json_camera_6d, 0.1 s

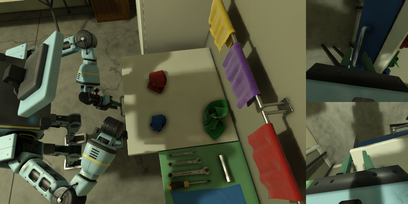R -159 195 1011, 1 46 89, -8 -89 45, 33. L -222 26 1284, 71 24 67, 70 -40 -60, 33. Base. Camera 1212, -1 -45 -90
{"right": {"position": [-0.159, 0.195, 1.011], "rotation": [-0.996, 0.080, -0.029, -0.084, -0.887, 0.455], "gripper": 0.033}, "left": {"position": [-0.222, 0.026, 1.284], "rotation": [-0.122, -0.886, 0.447, 0.696, -0.398, -0.598], "gripper": 0.033}, "base": [0.000, 0.000, 0.000]}

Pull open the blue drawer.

{"right": {"position": [-0.159, 0.195, 1.011], "rotation": [-0.996, 0.080, -0.029, -0.084, -0.887, 0.455], "gripper": 0.033}, "left": {"position": [-0.217, 0.028, 1.288], "rotation": [-0.122, -0.886, 0.447, 0.696, -0.397, -0.598], "gripper": 0.033}, "base": [0.000, 0.000, 0.000]}
